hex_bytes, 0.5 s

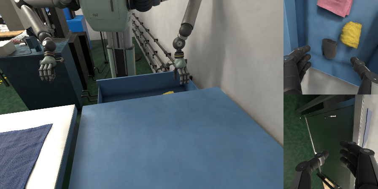R -587 480 775, 12 64 -76, 10 -77 -64, 27, tips 0 -14 145, 23 31 147, 0 31 147, -23 31 147. L 246 536 834, 9 95 -29, -28 30 91, 99, tips 0 59 145, 23 -57 147, 0 -58 147, -23 -58 147. Base. Camera 1378, -1 62 78, 100 2 0

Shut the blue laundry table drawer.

7FD7FC7FC800800800C828008008008008008008008008008008008008CC8506A888180383A361800800800800800800800800800800800800800800800
